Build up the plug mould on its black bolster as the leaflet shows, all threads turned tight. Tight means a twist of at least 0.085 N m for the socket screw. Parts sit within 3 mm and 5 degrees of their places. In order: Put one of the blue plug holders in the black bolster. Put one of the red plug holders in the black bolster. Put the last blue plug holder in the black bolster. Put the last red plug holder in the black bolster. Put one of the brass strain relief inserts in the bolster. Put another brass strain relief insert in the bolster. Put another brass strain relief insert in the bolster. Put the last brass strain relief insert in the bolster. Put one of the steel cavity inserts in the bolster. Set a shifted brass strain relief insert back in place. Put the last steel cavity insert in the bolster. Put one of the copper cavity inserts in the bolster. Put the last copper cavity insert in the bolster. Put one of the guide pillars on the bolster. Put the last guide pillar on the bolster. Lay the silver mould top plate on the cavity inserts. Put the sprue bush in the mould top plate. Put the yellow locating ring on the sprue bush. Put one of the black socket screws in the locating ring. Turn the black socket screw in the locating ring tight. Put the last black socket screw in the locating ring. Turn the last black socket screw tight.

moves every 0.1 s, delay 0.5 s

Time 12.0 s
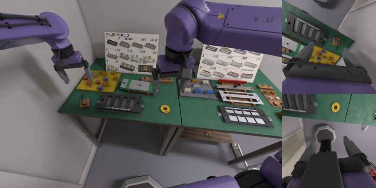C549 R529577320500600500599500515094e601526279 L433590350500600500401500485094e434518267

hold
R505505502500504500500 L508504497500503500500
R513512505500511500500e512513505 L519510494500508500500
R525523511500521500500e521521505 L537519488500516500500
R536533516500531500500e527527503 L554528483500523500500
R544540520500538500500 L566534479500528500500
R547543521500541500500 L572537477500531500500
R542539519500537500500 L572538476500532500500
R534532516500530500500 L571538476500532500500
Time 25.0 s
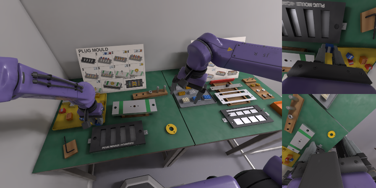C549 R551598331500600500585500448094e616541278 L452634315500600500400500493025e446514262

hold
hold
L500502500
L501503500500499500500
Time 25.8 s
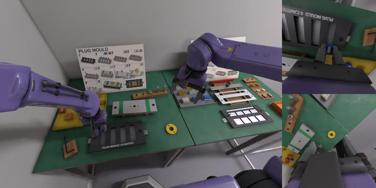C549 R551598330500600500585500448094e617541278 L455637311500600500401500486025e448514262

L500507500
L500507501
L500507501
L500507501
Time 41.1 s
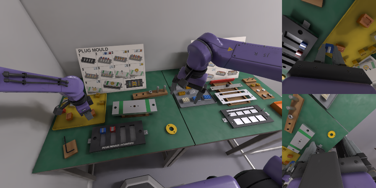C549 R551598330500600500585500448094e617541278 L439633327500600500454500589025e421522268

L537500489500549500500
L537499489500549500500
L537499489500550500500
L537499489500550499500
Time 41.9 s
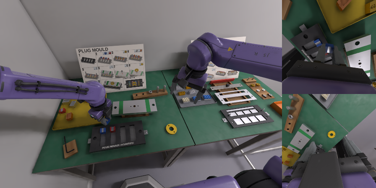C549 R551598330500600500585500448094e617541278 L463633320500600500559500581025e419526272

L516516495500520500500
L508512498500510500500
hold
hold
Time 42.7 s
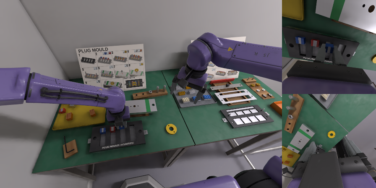C549 R551598330500600500585500448094e617541277 L480637315500600500599500515025e421534280

L500502500
L500505500
L500506500
L500507499
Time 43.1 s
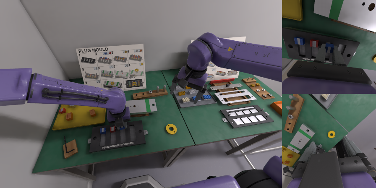C549 R551598330500600500585500448094e617541278 L480638315500600500599500515025e421534280

L499507500
L499507501
L499508502
L500506502
L500505501
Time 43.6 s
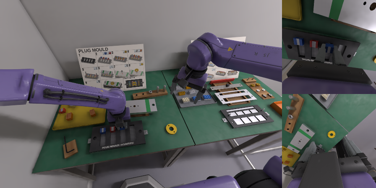C549 R551598330500600500585500448094e617541278 L480639315500600500599500515025e422534281

hold
hold
hold
L500501501501500500510
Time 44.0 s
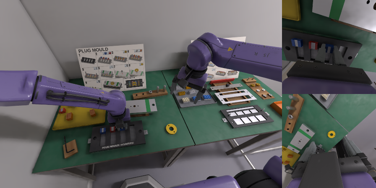C549 R551598330500600500585500448094e617541278 L479642315500600499599500515025e422536282

L500501501501500500508
hold
hold
hold
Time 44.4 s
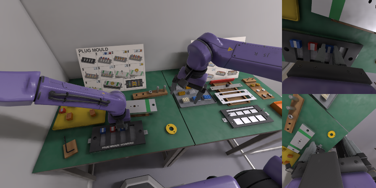C549 R551598331500600500585500448094e617541278 L480642316500600499599500515025e423536282

hold
L499494500
L499481500500499500500
L494473502499492500500
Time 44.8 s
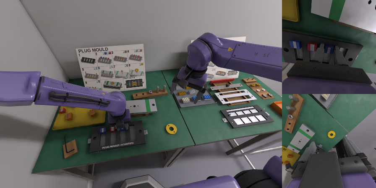C549 R551598330500600500585500448094e617541278 L480643316500600500599500515033e423536282

L485475504499478499500
L476484507499465500500
L470493509499456500500
L469497510499453500500
L468499510499452500500
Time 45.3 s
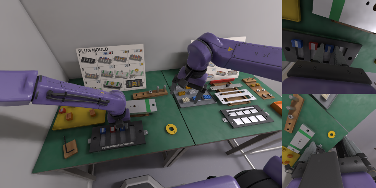C549 R551598330500600500585500448094e617541277 L479638316500600500599500516033e422534280

L468500510499452499500
L468500510499452499500e497492491
L468500510500452499500e498492491
L468500510500453500500
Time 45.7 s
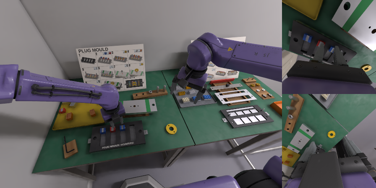C549 R551598330500600500585500448094e617541278 L471635318501600499583500555033e420529275

L468500510500453500500
L468500510500453500500
L468500510500452499500
L468500511500452499500
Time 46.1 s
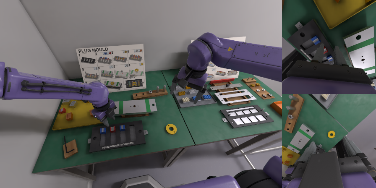C549 R551598331500600500585500448094e617541278 L461635322502600499543500590033e419526272

L468500511500452499500
L468499511500452500500
L468500510500453500500
L468499510500453500500
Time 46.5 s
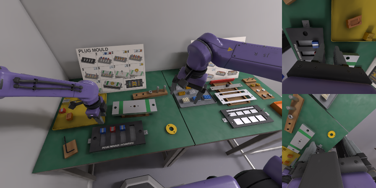C549 R551598330500600500585500448094e617541278 L451635325503600500492500600033e420523270

L467500511501453500500
L467500510501452500500
L467500511501452500500
L467500510501452500500
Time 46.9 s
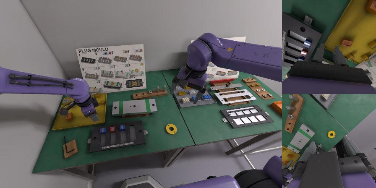C549 R551598330500600500585500448094e617541278 L441635329503600502442500581033e422522269

L468500510501452500500
L467500510501453500500
L467500510501453500500
L467500510501453500500
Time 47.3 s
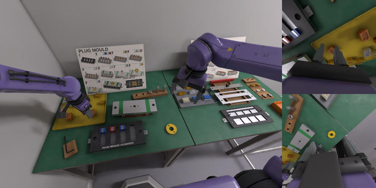C549 R551598330500600500585500448094e617541278 L430635332502600504408500540033e425521270

L467500510501452501500
L468500510501452501500
L467500510501452501500
L467499510501452501500
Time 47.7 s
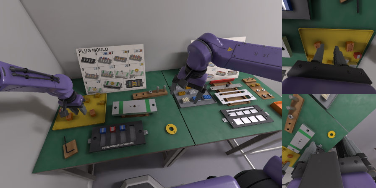C549 R551598330500600500585500448094e617541278 L420635336500600505401500488033e429522272

L467500509501452501500
L467500509501453501500
L468500509500453501500
L467500509500453501500
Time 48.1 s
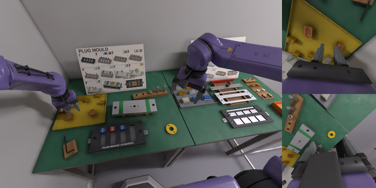C549 R551598330500600500585500448094e617541278 L409635339496600505421500439033e432525276

L468500509500452501500
L468500509500453501500
L472504508500458501500
L479513506500469501500
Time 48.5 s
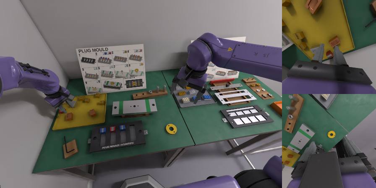C549 R551598330500600500585500448094e617541278 L399635342493600503462500407033e434530280

L487518503500481501500
L494515502
L497507501501496501500
hold
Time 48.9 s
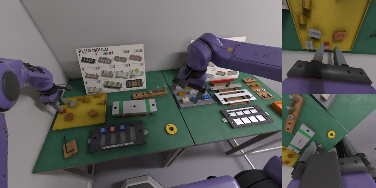C549 R551598330500600500585500448094e617541278 L389635345492600498513499401033e432537285

hold
hold
L500506500
L501513500
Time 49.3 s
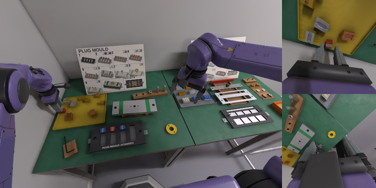C549 R551598330500600500585500448094e617541277 L385640346492600497530499405033e431542288

L501518500
L501519500
L500513500
L500507500
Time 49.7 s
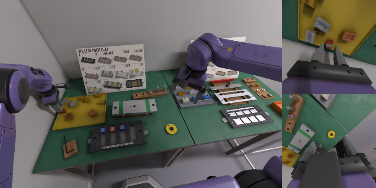C549 R551598330500600500585500448094e617541278 L385640346491600498531500405033e431542288

hold
hold
hold
L500500500500500500467
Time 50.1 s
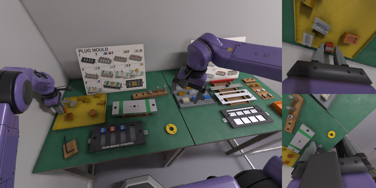C549 R551598330500600500585500448094e617541278 L386645346492600497531500405033e430545289

hold
hold
hold
hold
hold
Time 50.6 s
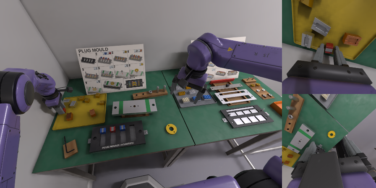C549 R551598330500600500585500448094e617541278 L386646346491600497531500405031e430545290

L500492500
L500479500
L506467499500506500500
L518462495500516500500
L532468492500528500500
L544479489499538500500
L551490487499545500500
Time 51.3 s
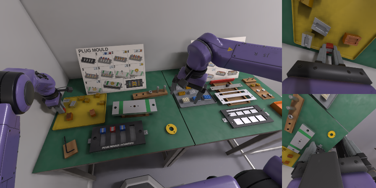C549 R551598330500600500585500448094e617541278 L386644346491600498531500405021e431544289

L554497486499549500500
L555500486500550500500
L556500486500550499500
L556500486499550499500
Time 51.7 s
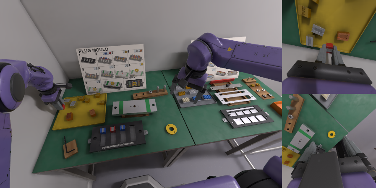C549 R551598331500600500585500448094e617541278 L393634344491600500507501400021e435534284

L556499486499550499500
L556499486499549500500
L556499485500549500500
L556500485500549500500
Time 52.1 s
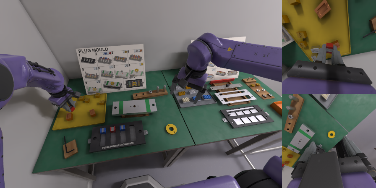C549 R551598330500600500585500448094e617541278 L410633340492600505454500411021e441526277

L557500485500550499500
L557500485500550499500
L556499485500550499500
L556499485500549500500
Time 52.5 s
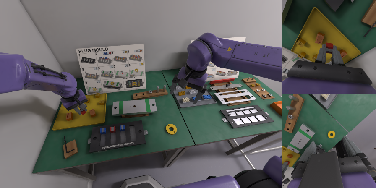C549 R551598330500600500585500448094e617541278 L428633335495600508414500448021e443520271

L556499485500549500500
L556499485500549500500
L556499485500550500500
L556500484500550499500
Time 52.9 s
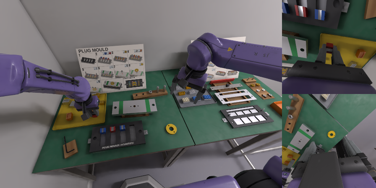C549 R551598330500600500585500448094e617541278 L446633330500600509400500502021e442518267

L556500484499549499500
L556500484499549499500
L555500485500548500500
L548504486500543500500
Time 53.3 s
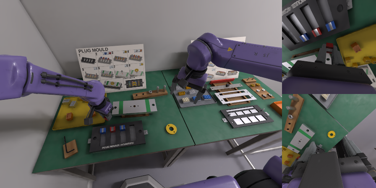C549 R551598330500600500585500448094e617541278 L464633325504600508416499554021e442517267

L536512489500532500500
L523516493500520499500
L511513496500510499500
hold
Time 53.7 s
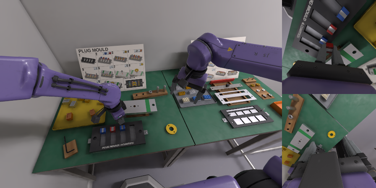C549 R551598330500600500585500448094e617541278 L482633320508600504456500590021e442520270

hold
hold
hold
hold
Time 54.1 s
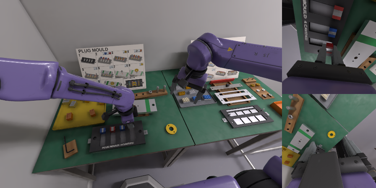C549 R551598330500600500585500448094e617541278 L492637317509600501485500599021e444523274

L499501500
L499502500
L499505500
L500506500
L500507500
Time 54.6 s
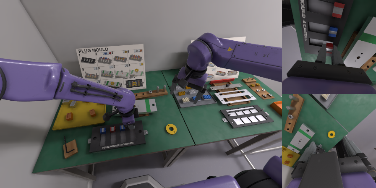C549 R551598330500600500585500448094e617541278 L492638317509600501486500599021e444524275

L500507501
L500507501
L499507502
L499506501
L499505501
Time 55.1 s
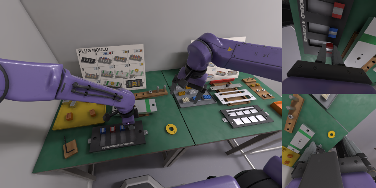C549 R551598330500600500585500448094e617541278 L492639317509600501486500599021e445524276

hold
hold
hold
L500501500500500500511
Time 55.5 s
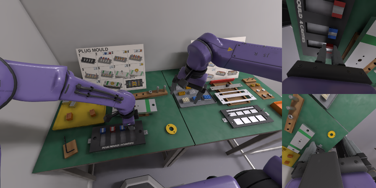C549 R551598330500600500585500448094e617541278 L492642317509600501486500599021e445526277

hold
L500501500
L500500500
hold
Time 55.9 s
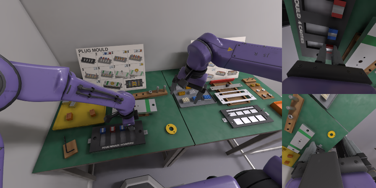C549 R551598331500600500585500448094e617541278 L492642317509600501486500599021e445526277

hold
L500499500
L499489501
L496477503
L482474515500501501500
L465478529500502502500
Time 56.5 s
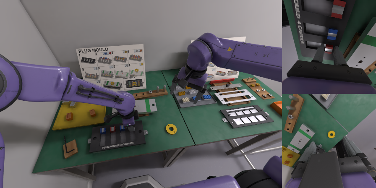C549 R551598330500600500585500448094e617541278 L492643317509600501486500599032e446526277

L449488542500502503500
L442495549499502503500
L438499552499503503500
L438500552500503504500
L438500552500503504500
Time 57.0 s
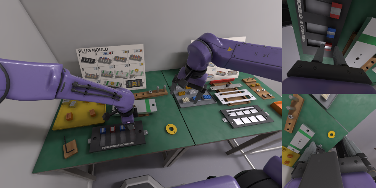C549 R551598331500600500585500448094e616541278 L489637320509600501486500599032e441524276

L438501552500503504500
L439501551500503503500
L441503549500503503500
L454509539501502503500
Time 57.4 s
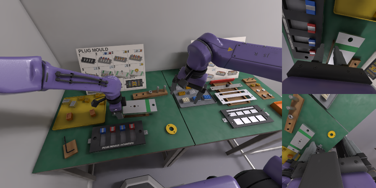C549 R551598330500600500585500448094e617541277 L472634335506600500489501599032e431530279

L469517526
L485516513
L494511505
L499504502
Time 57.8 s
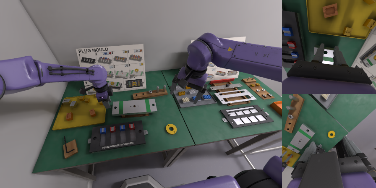C549 R551598330500600500585500448094e617541278 L452635352502600499492501600032e424539285

hold
hold
hold
hold
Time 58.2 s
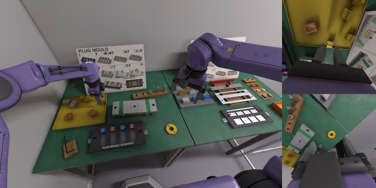C549 R551598330500600500585500448094e617541278 L442639360500600500494500600032e423546288

L500506500
L500512500
L500518499
L500518499
L500514499
hold
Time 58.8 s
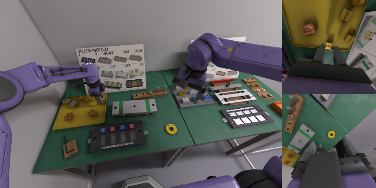C549 R551598330500600500585500448094e617541278 L442640361500600500494500600032e423546288

hold
hold
hold
L500500500500500500468
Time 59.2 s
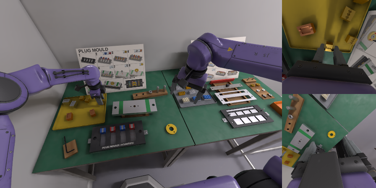C549 R551598330500600500585500448094e617541278 L442645361500600500494500600032e424549290

hold
hold
hold
hold
hold
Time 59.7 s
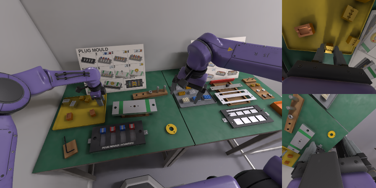C549 R551598330500600500585500448094e617541278 L442646361500600500494500600032e424549290

L500492500
L500479500
L502467492
L506462476500499500500
L511468456e490457471
L515479437499498500500e490454465
L518490425499497500500e492455462
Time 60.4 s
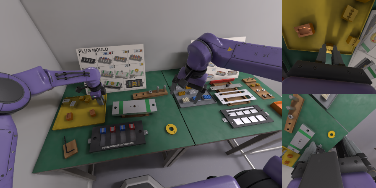C549 R551598330500600500585500448094e617541278 L442645360500600500494500600021e424548289

L520497418
L521499416499497500500
L521500415499497500500
L521500416499497500500
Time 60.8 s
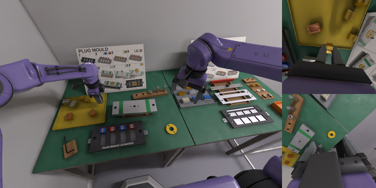C549 R551598330500600500585500448094e617541278 L444634353500600501493499600021e421536281

L521500417499497500500
L518505428
L513513446499498500500
L507516466
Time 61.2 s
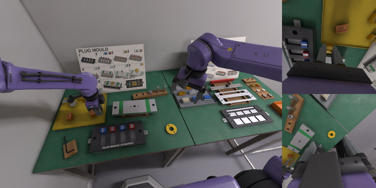C549 R551598330500600500585500448094e617541278 L450633328500600501490499599021e421522269

L504513484
L501506494
hold
hold
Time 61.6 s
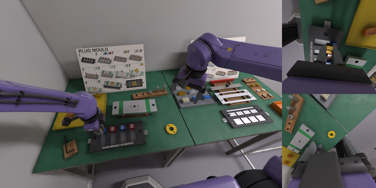C549 R551598331500600500585500448094e617541278 L456634303500600501487499599021e426514258

hold
L500500500
L500501500
L499503500
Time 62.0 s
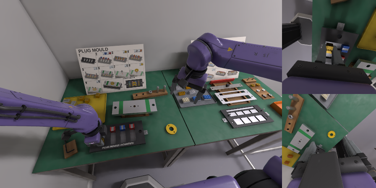C549 R551598330500600500585500448094e617541277 L457638297500600500486500599021e428513259

L499505499
L499506499
L500507500
L500507499
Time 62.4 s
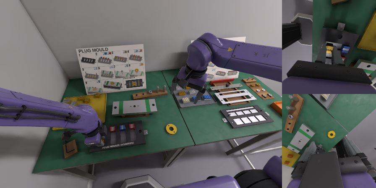C549 R551598330500600500585500448094e617541278 L457638297500600500486500599021e428513259

L500507499
L500500500
hold
hold
